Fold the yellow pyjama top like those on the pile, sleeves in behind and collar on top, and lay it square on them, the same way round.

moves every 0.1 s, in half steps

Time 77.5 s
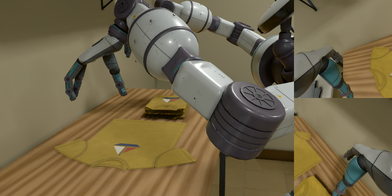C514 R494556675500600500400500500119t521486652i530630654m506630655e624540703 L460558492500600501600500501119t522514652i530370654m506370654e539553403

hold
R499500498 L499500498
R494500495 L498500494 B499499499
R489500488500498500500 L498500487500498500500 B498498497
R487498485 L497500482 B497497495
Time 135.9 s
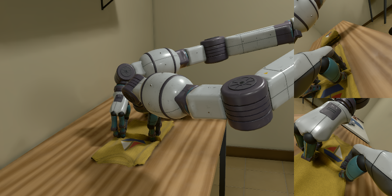C514 R469624580500600498469498405002t521541654i528563655m506564655e577551646 L502624571501600502469502405001t521458654i532436654m506436655e558561460

R499466498501500502500 L501466502t503469488
R500464497 L502464503498500501500
R500464497502500499500 L501464502
R499466498 L501464502e493482500
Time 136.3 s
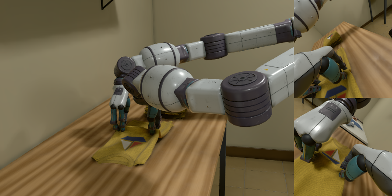C514 R469616580499600499469498405002t521541654i528563655m506564655e577547647 L502616571500600501469501405001t521458654i532436654m506436655e557559459

R499466498 L501464502499500498500e494480499
R499462498 L500464503e493480500
R499462498 L500464503
R500466497 L501464502
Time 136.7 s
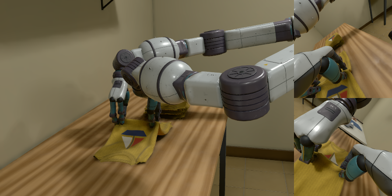C514 R469609580500600499469499405002t521541654i528563655m506564655e576543649 L502609571500600501469501405001t521458654i532436654m506436655e556555459

R499464498 L501464502
R499464498502500499500 L501464502
R499468498 L501466502
R499470498e497476500 L500470500498500501500
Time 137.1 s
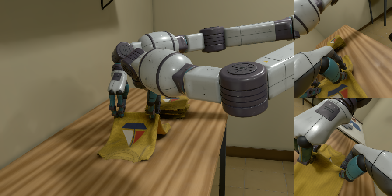C514 R469601579500600499469500405002t521541654i528563655m506564655e576539649 L502601572500600501469501405001t521458654i532436654m506436655e555552459

R499478498 L500480500
R499484498 L501484502
R502496499
hold
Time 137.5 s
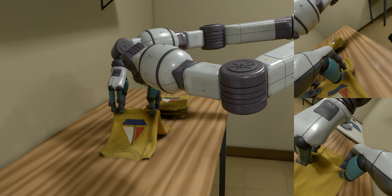C514 R469598579500600500469500405002t521541654i528563655m506564655e576536649 L502598572499600500469500405001t521458654i532436654m506436655e555551459

hold
hold
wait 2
R500494500 L500494500
R500488500 L500490500
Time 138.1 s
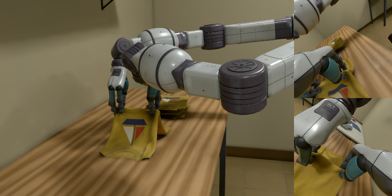C514 R469597579500600500469500405002t521541654i528563655m506564655e576536649 L502597572500600500469500405001t521458654i532436654m506436655e555551459

R500482500 L502484499
R502480499 L502480499
R503476500 L503474500
R503472500 L503472500
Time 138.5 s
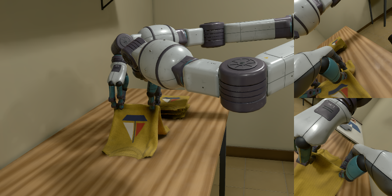C514 R469593579500600500469500405002t521541654i528563655m506564655e576534650 L502592572500600500469500405001t521458654i532436654m506436655e555549459

R503466500 L503468500e497482500
R504462499 L504462502e496478498
R506460501 L506458501
R508460501 L508460501
